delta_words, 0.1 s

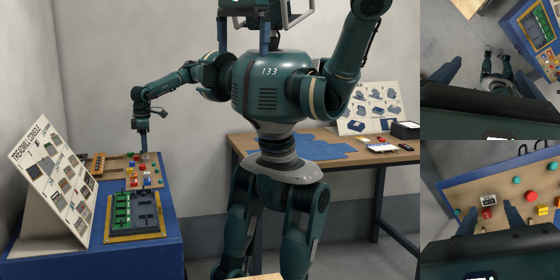R -266 507 1561, 1 100 0, 15 0 -99, 53. L 73 87 974, 0 100 0, -72 0 70, 110. Base. Camera 1472, -1 30 96, 100 2 0

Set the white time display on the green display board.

R down 4 away 4 ccw 1 L right 0 B500500500
